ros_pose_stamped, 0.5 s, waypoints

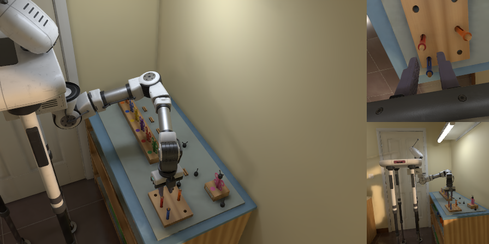R 503 -404 139, 1 0 -100, 100 -1 1, 28. Base. Camera 155 -1020 1117, 40 64 -66, 88 -46 9
pose: {position: {x: 0.5034, y: -0.4038, z: 0.1388}, orientation: {x: 0.710, y: 0.704, z: 0.003, w: 0.001}}
gripper: {position: 0.0284}
base: {forward: 0.0000, left: 0.0000, turn_left: 0.000}

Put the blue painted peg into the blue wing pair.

pose: {position: {x: 0.4932, y: -0.4536, z: 0.1240}, orientation: {x: 0.710, y: 0.704, z: 0.002, w: 0.004}}
